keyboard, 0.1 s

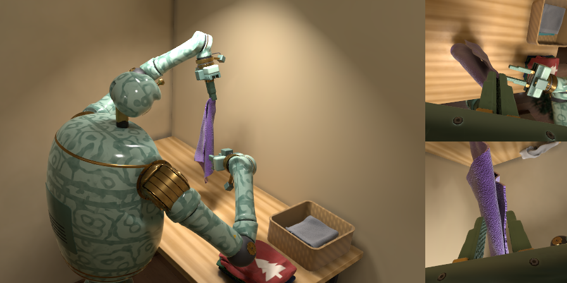R 58 766 1510, -41 28 87, -91 0 -42, 30. L 35 575 1642, 27 95 -17, 46 -28 -84, 3. Base. Camera 1041, 2 42 91, 100 -6 0

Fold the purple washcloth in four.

R> a1 f7 s1 e1 L> x2
